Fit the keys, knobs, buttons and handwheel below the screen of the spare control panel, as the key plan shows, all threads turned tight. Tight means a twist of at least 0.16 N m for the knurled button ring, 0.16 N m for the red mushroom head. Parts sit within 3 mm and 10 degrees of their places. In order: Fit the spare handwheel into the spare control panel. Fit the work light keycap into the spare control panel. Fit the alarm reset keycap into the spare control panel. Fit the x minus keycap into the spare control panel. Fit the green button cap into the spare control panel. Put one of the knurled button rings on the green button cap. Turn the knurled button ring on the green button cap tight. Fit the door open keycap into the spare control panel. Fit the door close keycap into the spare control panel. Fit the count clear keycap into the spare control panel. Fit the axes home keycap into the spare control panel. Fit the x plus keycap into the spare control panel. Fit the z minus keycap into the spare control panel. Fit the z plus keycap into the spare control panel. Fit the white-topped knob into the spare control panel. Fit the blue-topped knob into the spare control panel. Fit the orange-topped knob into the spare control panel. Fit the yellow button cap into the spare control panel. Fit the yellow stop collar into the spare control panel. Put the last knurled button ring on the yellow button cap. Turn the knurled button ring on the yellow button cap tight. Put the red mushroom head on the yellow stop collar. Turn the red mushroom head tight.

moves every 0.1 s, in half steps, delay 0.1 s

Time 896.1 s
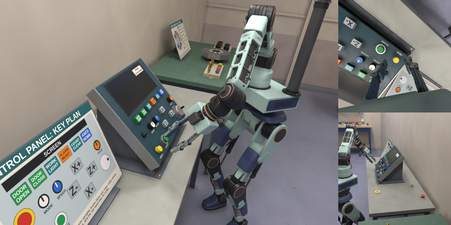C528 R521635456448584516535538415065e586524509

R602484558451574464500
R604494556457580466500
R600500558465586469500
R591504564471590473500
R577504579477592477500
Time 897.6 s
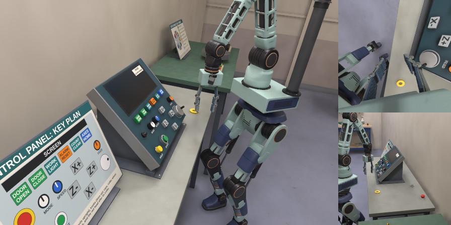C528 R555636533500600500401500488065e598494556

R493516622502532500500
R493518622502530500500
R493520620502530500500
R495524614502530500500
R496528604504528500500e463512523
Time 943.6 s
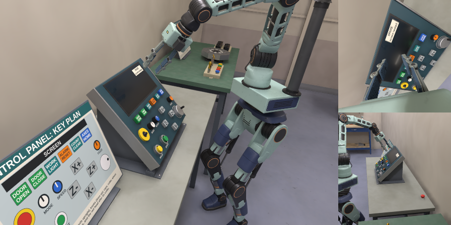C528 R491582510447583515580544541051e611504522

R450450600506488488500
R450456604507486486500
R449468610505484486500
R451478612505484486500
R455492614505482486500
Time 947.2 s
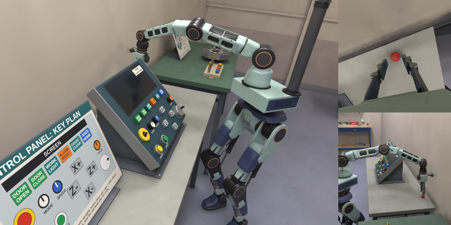C528 R464654647492600502537501593051e541559599

R498532504
R498530504
R498526502
R498518500
R498510500500500500477
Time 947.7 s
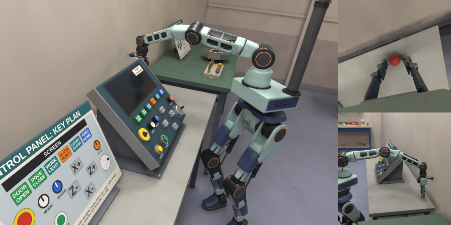C528 R464661648492600503537500593051e540565601

hold
hold
hold
hold
hold
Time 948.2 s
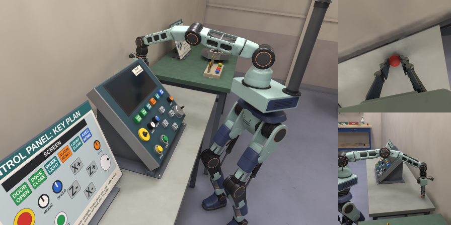C528 R463662648492600503537500593036e540566601

hold
hold
R502478498502498500500
R504456492502492500500
R511430472502478498500e505432466
R518416455502464498500e510410452
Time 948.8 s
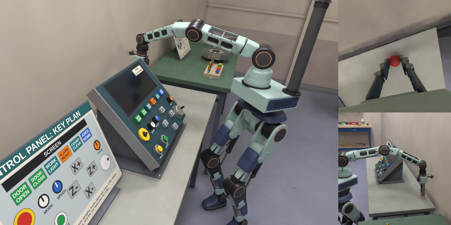C528 R465654645491600504529499596036e541557597

R521404439504458498500e520396447
R525400433504458496500e530400449
R523398427502460496500e536408449
R521398425502460496500
R521402425504460496500
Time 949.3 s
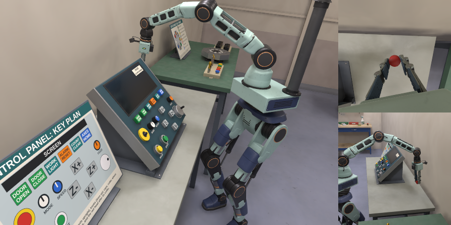C528 R470629629490599504495495600036e547534585

R519402423504458498500
R517402421504454498500
R517402419504452498500
R515406419506450498500
R513408416506444498500
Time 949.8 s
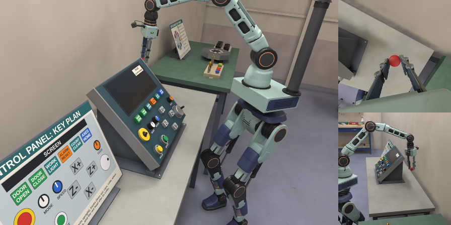C528 R475603607489599505454490589036e561514574

R514410410508438498500
R512416408510436498500
R512420402512428500500
R512428396514422501500
R515440391518416501500
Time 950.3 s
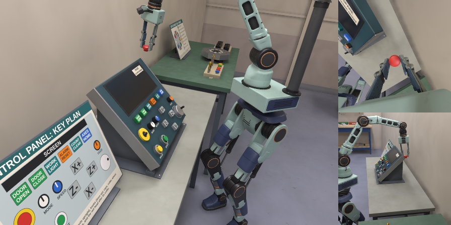C528 R479580582485599507412483544036e575503567

R517452385520410501500
R519470383522408501500
R521484381526406501500
R523502381528410503500
R525512377528412503500
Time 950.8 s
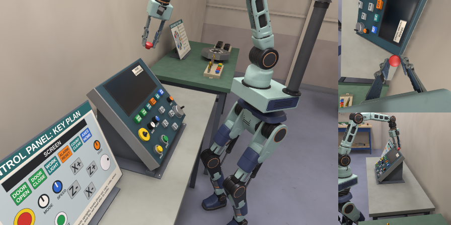C528 R485570550475596512411482458036e587497560

R527524381528420501500
R527532383530426501500
R527540383530432501500
R529544383530436501500
R527546389530440501500
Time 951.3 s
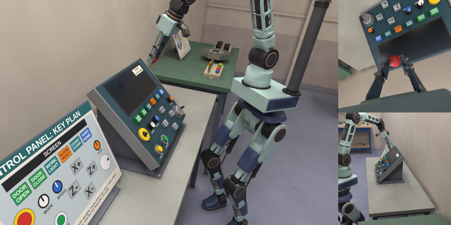C528 R492578518463591517462502407036e591497553

R527550389530442501500e492520444
R527556387530446501500
R525558389530450501500
R523562391532452501500
R518564393532452501500
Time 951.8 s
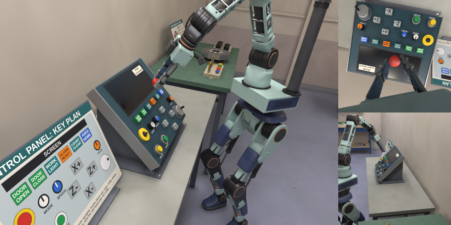C528 R500595485451585522516534407036e587506533

R516568397532454501500
R514570400532456501500
R508572404534456501500
R504572412536456499500
R495564436534460499500
